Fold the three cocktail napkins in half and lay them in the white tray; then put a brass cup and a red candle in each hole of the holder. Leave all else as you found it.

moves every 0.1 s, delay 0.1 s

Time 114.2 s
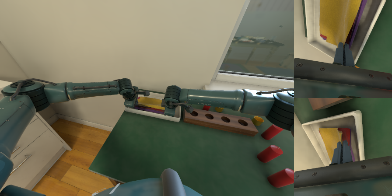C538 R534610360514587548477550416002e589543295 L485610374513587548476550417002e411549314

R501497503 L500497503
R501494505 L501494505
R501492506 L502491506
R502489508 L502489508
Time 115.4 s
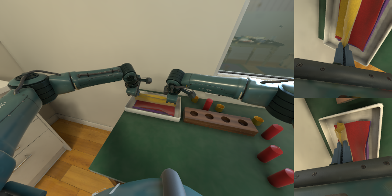C538 R537597370513587547476549416002e587538296 L488597384513587547476549416002e417544317

R503485510 L504486510499500500500
R503485510499500500500 L503485510499500500500
R502485510 L503485510499500500500
R502486510499500501500 L503487511
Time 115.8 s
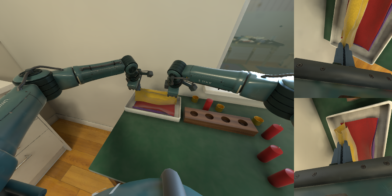C538 R538590375513588545476547415002e584535297 L489590389513588545476547415002e422541319

R503486510 L503487511499500500500
R503487511499500500500 L503489512
R503488512499500500500 L504491513499500501500
R503492513 L504495514498500501500
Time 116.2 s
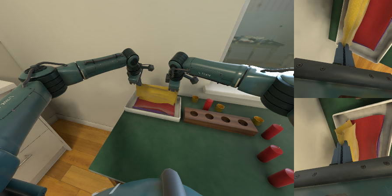C538 R539585379512589544476546414002e581533298 L491585394512589544476546414002e427539321

R505495514499500501500 L505497515
R504498515498500501500 L505500516499500500500
R504499516 L505502516499500500500
R503500514499500500500 L504502514499500500500
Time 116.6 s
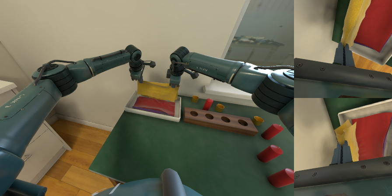C538 R541583386512590542475544413002e576534299 L493585401512590542476544413002e435539322

R503500511499500500500 L503501511499500500500
R502500508 L502501508
R502500506 L501501505
hold
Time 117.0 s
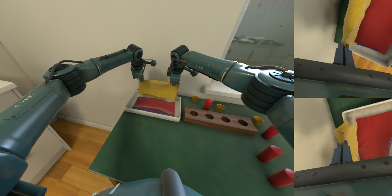C538 R542583389512590541475543413002e571534300 L494585404512590541476543413002e440540323

L500500501
hold
hold
hold
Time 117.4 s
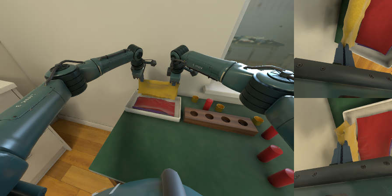C538 R542583389512590541475543413002e571535300 L494585404512590541476543413002e440540323

R500501500 L500502500
R500504500 L500504500
R500508500499500500500 L500508500499500501500
R500510499 L500510500e502501500
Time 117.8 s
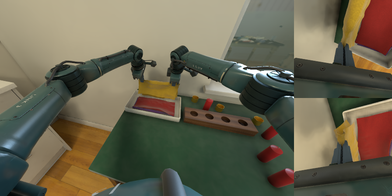C538 R542585390512591541475543413002e571535301 L494587404511591541476542413002e441540323

R499510498 L501511499e500501500
R499510496 L500510498
R499509494 L499510495
R499507493501500500500 L498509493501500500500
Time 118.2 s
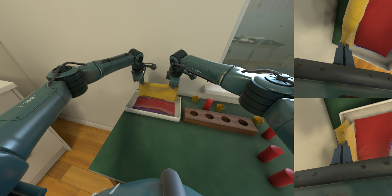C538 R542589388512591540475542413002e573537300 L494591403511591541476542413002e440541323

R497507492 L497507492
R497507492501500500500 L497507492
R498507492 L498507492501500499500
R498507492 L498508491
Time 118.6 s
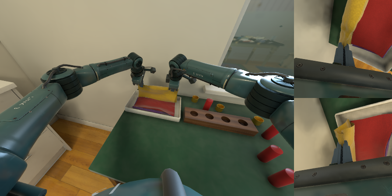C538 R541592385512590542476543413002e576538299 L493594400511590542476543413002e435543322

R498508492501500500500 L497507491
R498508493 L498507492
R499508493 L498507492
R498507493 L498508492501500500500
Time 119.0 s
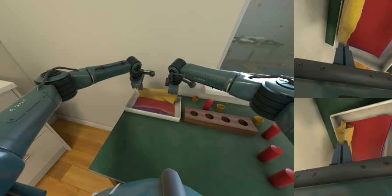C538 R540595382512590543476544414002e579539299 L492597397512590542476544413002e431544322

R498507492 L497508492
R498507492 L497508492
R499506494501500499500 L498506493
R499504496 L499504495
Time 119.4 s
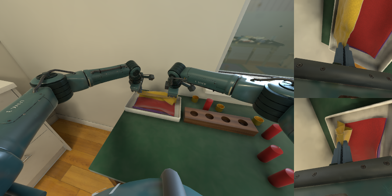C538 R539598379512590543476544414002e581540298 L491600393512589543476545414002e428545321

hold
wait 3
L500500500
L500500500501500500500
R499501499 L499501498
